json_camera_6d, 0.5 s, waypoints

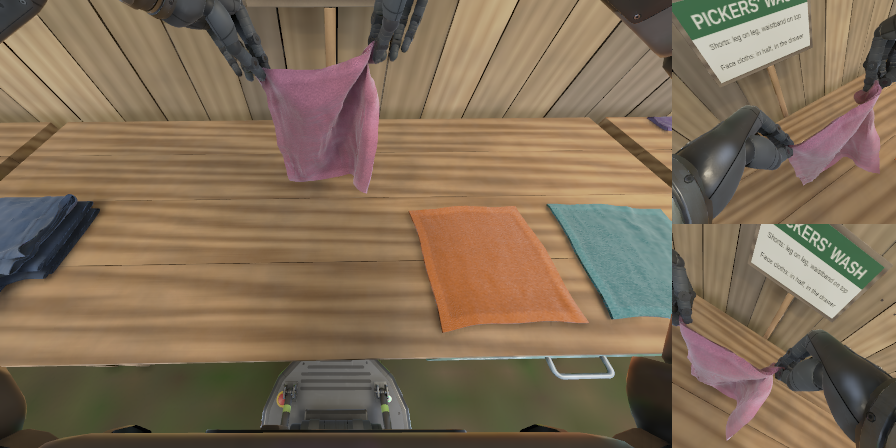R 67 -275 356, -18 44 88, -10 -90 43, 0, tips 16 44 124, 22 53 126, 7 44 123, -13 47 122, -27 49 109. L -128 -260 377, 42 48 77, -18 88 -45, 0, tips 15 -42 124, 22 -53 126, 6 -49 125, -13 -48 121, -28 -49 109. Base. Head 0 47. Camera 1262, 0 -56 -83
{"right": {"position": [0.067, -0.275, 0.356], "rotation": [-0.979, 0.011, -0.203, -0.099, -0.896, 0.432], "gripper": 0.000, "thumb": [0.016, 0.044, 0.124], "index": [0.022, 0.053, 0.126], "middle": [0.007, 0.044, 0.123], "ring": [-0.013, 0.047, 0.122], "little": [-0.027, 0.049, 0.109]}, "left": {"position": [-0.128, -0.260, 0.377], "rotation": [0.890, -0.046, -0.454, -0.183, 0.876, -0.447], "gripper": 0.000, "thumb": [0.015, -0.042, 0.124], "index": [0.022, -0.053, 0.126], "middle": [0.006, -0.049, 0.125], "ring": [-0.013, -0.048, 0.121], "little": [-0.028, -0.049, 0.109]}, "base": [0.000, 0.000, 0.000], "head": [-0.001, 0.822]}

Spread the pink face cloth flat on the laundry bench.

{"right": {"position": [0.082, -0.282, 0.355], "rotation": [-0.973, 0.028, -0.231, -0.130, -0.889, 0.439], "gripper": 0.000, "thumb": [0.020, 0.082, 0.101], "index": [0.018, 0.026, 0.113], "middle": [0.005, 0.039, 0.119], "ring": [-0.013, 0.046, 0.122], "little": [-0.027, 0.049, 0.109]}, "left": {"position": [-0.115, -0.283, 0.355], "rotation": [0.927, -0.048, -0.373, -0.129, 0.892, -0.434], "gripper": 0.000, "thumb": [0.020, -0.080, 0.101], "index": [0.019, -0.026, 0.113], "middle": [0.005, -0.038, 0.119], "ring": [-0.013, -0.047, 0.121], "little": [-0.028, -0.049, 0.109]}, "base": [0.000, 0.000, 0.000], "head": [0.001, 0.821]}
